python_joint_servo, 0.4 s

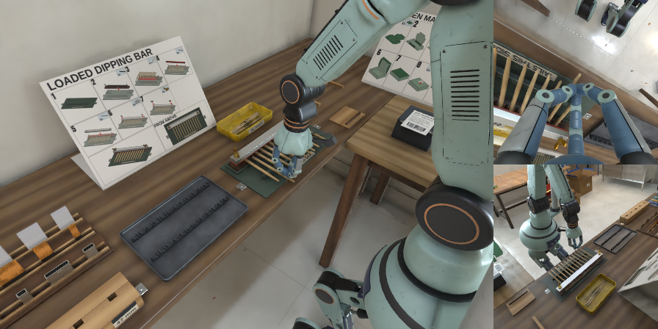R joints 12 6 131 5 32 -99, 318 -72 49, 1 0 -100, 13 99 0, 0, tips 0 -5 147, 6 4 147, -6 4 147. Torso joints 162. Base. Camera 85 504 634, 39 -62 -68, -84 -55 2
arm.servo_j([0.216, 0.096, 2.283, 0.083, 0.565, -1.724])
arm.gripper.move(0.000)
arm.move_thumb(0.000, -0.005, 0.147)
arm.move_index(0.006, 0.004, 0.147)
arm.move_middle(-0.006, 0.004, 0.147)
torso.move(0.162)
base.move(0.000, 0.000, 0.000)

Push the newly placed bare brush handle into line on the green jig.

arm.servo_j([0.226, 0.045, 2.400, 0.086, 0.505, -2.113])
arm.gripper.move(0.002)
arm.move_thumb(0.000, 0.007, 0.140)
arm.move_index(-0.009, -0.006, 0.137)
arm.move_middle(0.008, -0.005, 0.137)
